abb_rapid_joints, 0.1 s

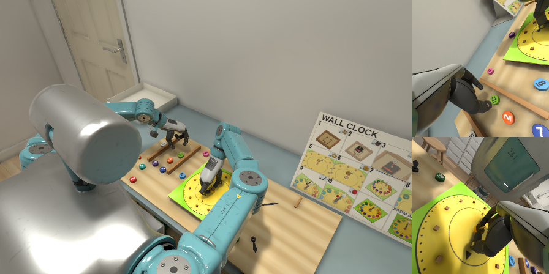R joints 90 -2 -87 49 110 -105 -120, 473 -5 41, 0 0 -100, -100 9 0, 10, tips 17 29 107, 18 63 108, 7 45 62. L joints 83 59 -76 109 63 -58 30, 557 234 81, 0 0 -100, -91 42 0, 21, tips 15 -22 124, 15 -72 126, 6 -44 74. Torso joints 227. Base. Camera -8 -421 801, 58 52 -62, 64 -77 -4
T_ROB_R: MoveAbsJ [89.8,-2.3,-87.0,49.4,110.4,-104.9,-120.1], vmax, fine, tool0;
T_ROB_R: g_MoveTo 9.6;
T_ROB_R: Set_thumb [17.2,29.2,106.8];
T_ROB_R: Set_index [17.7,62.9,108.0];
T_ROB_R: Set_middle [6.5,44.9,62.3];
T_ROB_L: MoveAbsJ [83.3,58.8,-76.4,109.4,63.0,-57.8,29.6], vmax, fine, tool0;
T_ROB_L: g_MoveTo 20.9;
T_ROB_L: Set_thumb [15.2,-22.0,124.0];
T_ROB_L: Set_index [15.1,-71.9,125.8];
T_ROB_L: Set_middle [6.5,-43.9,74.5];
Set_torso [227.2];
Set_base [0.0,0.0,0.0];

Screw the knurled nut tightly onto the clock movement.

T_ROB_R: MoveAbsJ [89.8,-2.6,-87.0,49.4,110.5,-104.9,-119.8], vmax, fine, tool0;
T_ROB_R: g_MoveTo 0.0;
T_ROB_R: Set_thumb [17.7,38.4,102.6];
T_ROB_R: Set_index [19.7,51.1,101.9];
T_ROB_R: Set_middle [6.5,44.9,62.2];
T_ROB_L: MoveAbsJ [83.3,58.9,-76.4,109.4,63.1,-57.8,29.6], vmax, fine, tool0;
T_ROB_L: g_MoveTo 20.7;
T_ROB_L: Set_thumb [14.9,-21.2,124.2];
T_ROB_L: Set_index [15.4,-72.4,125.3];
T_ROB_L: Set_middle [6.5,-44.0,74.7];
